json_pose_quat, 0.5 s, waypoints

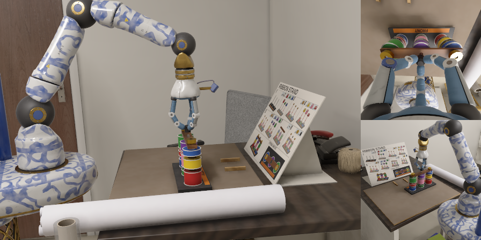R 502 -137 182, 0 1 -100, -71 -70 -1, 14, tips 0 -16 144, 12 7 144, -13 7 144. Base. Camera 68 -1286 449, 33 92 -20, 94 -35 -5
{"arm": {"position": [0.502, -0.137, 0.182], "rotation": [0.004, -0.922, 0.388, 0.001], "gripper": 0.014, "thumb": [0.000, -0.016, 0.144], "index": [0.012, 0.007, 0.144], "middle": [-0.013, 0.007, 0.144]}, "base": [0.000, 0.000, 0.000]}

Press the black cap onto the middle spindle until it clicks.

{"arm": {"position": [0.502, -0.138, 0.169], "rotation": [0.008, -0.920, 0.392, -0.007], "gripper": 0.000, "thumb": [0.000, 0.000, 0.135], "index": [-0.008, -0.004, 0.131], "middle": [0.007, -0.004, 0.131]}}
